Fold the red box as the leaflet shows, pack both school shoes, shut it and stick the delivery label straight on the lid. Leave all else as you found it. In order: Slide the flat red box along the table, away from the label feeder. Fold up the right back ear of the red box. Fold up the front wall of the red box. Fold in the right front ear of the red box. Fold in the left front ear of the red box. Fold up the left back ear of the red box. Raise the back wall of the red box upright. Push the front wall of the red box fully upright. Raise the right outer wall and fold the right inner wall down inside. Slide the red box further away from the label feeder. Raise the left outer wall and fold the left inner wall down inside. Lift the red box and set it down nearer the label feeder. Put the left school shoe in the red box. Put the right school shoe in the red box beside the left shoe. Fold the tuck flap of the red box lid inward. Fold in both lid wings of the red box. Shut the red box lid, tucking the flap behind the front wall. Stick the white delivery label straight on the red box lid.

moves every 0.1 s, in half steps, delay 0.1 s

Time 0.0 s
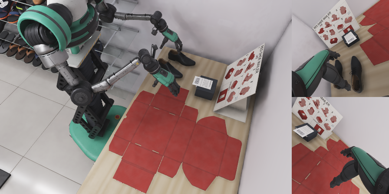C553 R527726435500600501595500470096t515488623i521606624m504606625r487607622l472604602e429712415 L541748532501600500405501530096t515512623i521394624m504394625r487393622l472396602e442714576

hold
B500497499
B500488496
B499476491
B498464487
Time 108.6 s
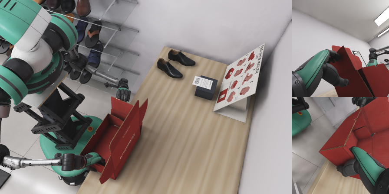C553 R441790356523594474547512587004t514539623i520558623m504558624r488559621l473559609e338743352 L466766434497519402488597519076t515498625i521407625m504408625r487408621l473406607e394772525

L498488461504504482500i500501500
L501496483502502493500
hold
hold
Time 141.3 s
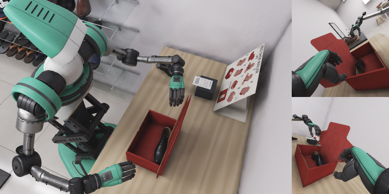C553 R480748341548576543580442514045t514517625i521577625m504577626r487577622l473579609e369757349 L538746431499583444510555583040t515480625i521426625m504426626r488425622l473424609e479751514

L516496585503472509500
L510496549502484506500
L504500520
hold
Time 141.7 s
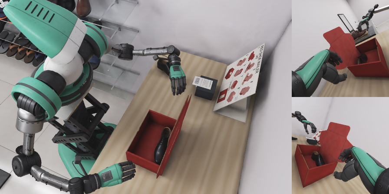C553 R480748341548576543580442514045t514517625i521577625m504577626r487577622l473579609e369757349 L540745446505584446493555584040t515480625i521426625m504426626r488425622l473424609e471751526

hold
hold
Le498510488
Le497524465
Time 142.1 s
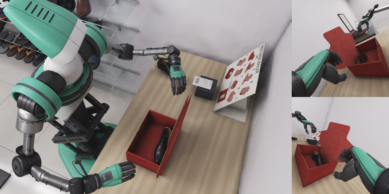C553 R480748341548576543580442514045t514517625i521577625m504577626r487577622l473579609e369757349 L541746446504584446493554584040t515480625i521426625m504426626r488425622l473424609e471751527

Le494534445
Le494534437
L502500499e495530434
Le497526434
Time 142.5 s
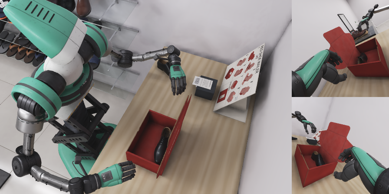C553 R480748341548577542580442514045t514517625i521577625m504577626r487577622l473579609e369757349 L541746446504584446493555584040t515480625i521426625m504426626r488425622l473424609e470756517

Le498516450
hold
hold
hold
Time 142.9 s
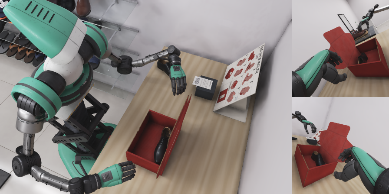C553 R480748341548577542580442514045t514517625i521577625m504577626r487577622l473579609e369757349 L541746445504584446493554584040t515480625i521426625m504426626r488425622l473424609e470760508

L497502535500490500500t500503500i500498500m500498500r500497500l500497500
L494504571500480500500
L492504602500472500500i500498500
L490500611500470500500
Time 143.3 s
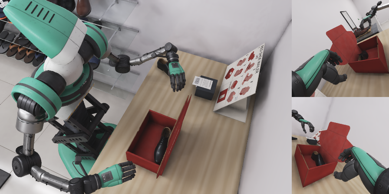C553 R480748341548576543580442514045t514517625i521577625m504577626r487577622l473579609e369757349 L540746455509584446485554583044t515483625i521424625m504424626r488423622l473421609e466761511

L489500618499468498500
L490500621500466500500e444514527
L489500626500464500500
L490500630500464500500
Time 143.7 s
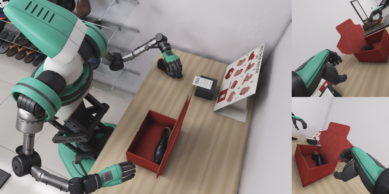C553 R480748341548576543580442514045t514517625i521577625m504577626r487577622l473579609e369757349 L539746479522583449467555577045t515483625i521423625m504424626r488423622l473421609e455764519

L490502630500464500500
L490506630500464500500
L493510625500466500500
L495516618500470500500
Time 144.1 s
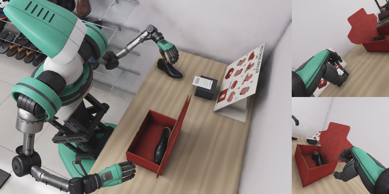C553 R480748341548576543580442514045t514517625i521577625m504577626r487577622l473579609e369757349 L537747505534583456449556566045t515483625i521423625m504424626r488423622l473421609e445765523

L496522609500474500500
L499528599500478500500
L501536586500482500500
L504546570500488500500
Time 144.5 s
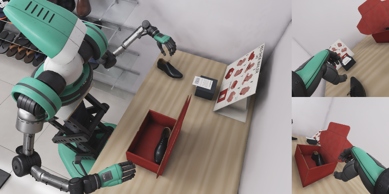C553 R480748341548576543580442514045t514517625i521577625m504577626r487577622l473579609e369757349 L537752527542583462439556556045t515483625i521423625m504424626r488423622l473421609e440765525

L511566540
L516578511
L513558496501498502500
hold
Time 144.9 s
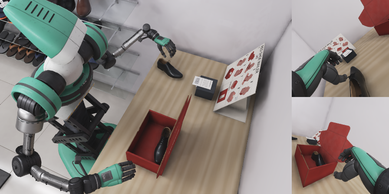C553 R480748341548577542580442514045t514517625i521577625m504577626r487577622l473579609e369757349 L539765534543583463437556553045t515483625i521423625m504424626r488423622l473421609e439765525

hold
hold
hold
L504532499
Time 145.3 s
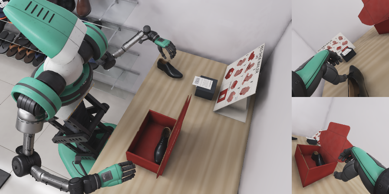C553 R480748341548576542580442514045t514517625i521577625m504577626r487577622l473579609e369757349 L540766533543583464436556553045t515483625i521423625m504424626r488423622l473421609e439766524

L509562495
L512570492
L513554489
L511538490
